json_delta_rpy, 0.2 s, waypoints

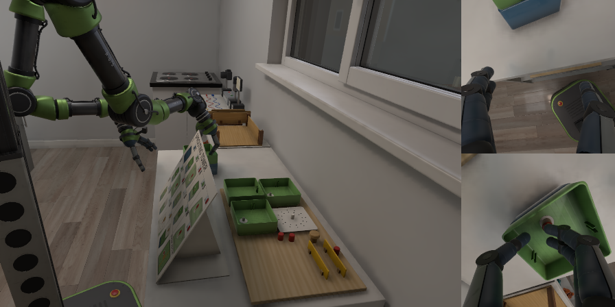R 575 4 978, 0 0 -100, -70 71 0, 22, tips 0 -21 145, 12 17 145, -12 20 146. L 360 132 947, 51 -19 -84, -60 -77 -19, 126, tips 0 75 145, 12 -74 147, -12 -74 147. Base. Camera -21 -1022 1513, 53 74 -41, 83 -56 5

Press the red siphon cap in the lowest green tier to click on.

{"right": {"position": {"x": -4.5, "y": 1.2, "z": -10.0}, "grip": 0.18, "thumb": {"thumb_x": 0.0, "thumb_y": 0.7, "thumb_z": -0.1}, "index": {"index_x": 0.0, "index_y": 2.5, "index_z": 1.4}, "middle": {"middle_x": 0.0, "middle_y": -0.1, "middle_z": 0.0}}, "left": {"position": {"x": 0.3, "y": 0.0, "z": -0.1}}, "base": {"forward": -0.1, "left": 0.1, "turn_left": 0.0}}
